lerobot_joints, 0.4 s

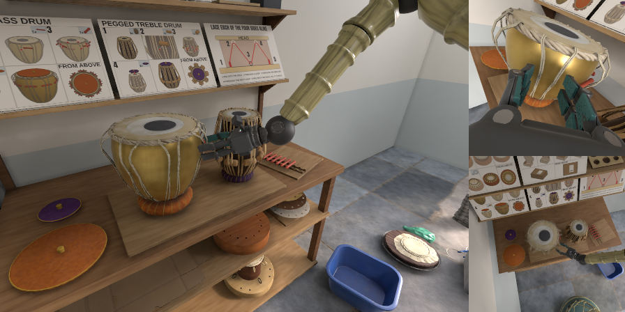R joints 132 43 15 117 -23 40 -36, 839 -305 258, 91 23 -33, 26 -97 4, 56. Torso joints 674. Base. Camera 471 279 581, 38 -80 -46, -90 -43 1
{"j1.pos": 131.6, "j2.pos": 42.8, "j3.pos": 15.1, "j4.pos": 116.7, "j5.pos": -22.7, "j6.pos": 39.8, "j7.pos": -35.5, "grip.pos": 50, "t1.pos": 673.9, "forward.pos": 0.0, "left.pos": 0.0, "turn_left.pos": 0.0}

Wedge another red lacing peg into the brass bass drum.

{"j1.pos": 137.2, "j2.pos": 45.0, "j3.pos": 10.5, "j4.pos": 122.2, "j5.pos": -23.2, "j6.pos": 40.4, "j7.pos": -37.7, "grip.pos": 50, "t1.pos": 673.9, "forward.pos": 0.0, "left.pos": 0.0, "turn_left.pos": 0.0}
